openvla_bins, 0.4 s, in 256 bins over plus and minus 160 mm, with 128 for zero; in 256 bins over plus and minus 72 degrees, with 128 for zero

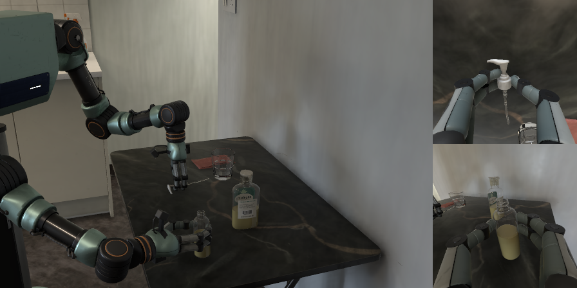R -43 204 1091, 73 -16 67, 68 27 -68, 33, tips 0 -23 145, 12 26 146, -12 29 146. L -122 129 1440, 2 95 30, -32 -28 91, 14, tips 0 17 144, 12 -13 146, -12 -16 146. Camera 1427, 1 -93 -36

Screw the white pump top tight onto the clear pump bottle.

132 125 132 130 131 129 37 128 128 128 128 128 128 128 128 128 146 104 64 95 107 118 0 128 128 128 128 128 128 128 128 128
